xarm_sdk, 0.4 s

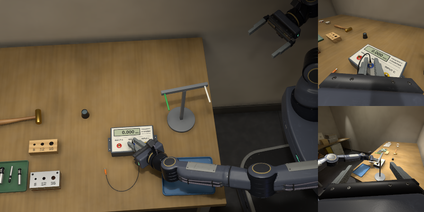R 280 -270 1192, 89 40 -22, 41 -91 1, 110. L 774 -134 865, 49 -76 -43, -86 -49 -13, 17. Camera 830 564 2423, -10 -47 -88, -98 20 1
right.set_servo_cartesian([280.0, -269.5, 1191.5, 176.4, -77.2, 27.7])
right.set_gripper_position(850)
left.set_servo_cartesian([774.5, -134.2, 865.1, -163.4, -63.6, -75.5])
left.set_gripper_position(132)

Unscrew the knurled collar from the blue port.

right.set_servo_cartesian([279.8, -269.3, 1191.6, 176.2, -77.2, 28.0])
left.set_servo_cartesian([775.3, -133.6, 865.6, -163.3, -63.8, -76.1])
left.set_gripper_position(1)
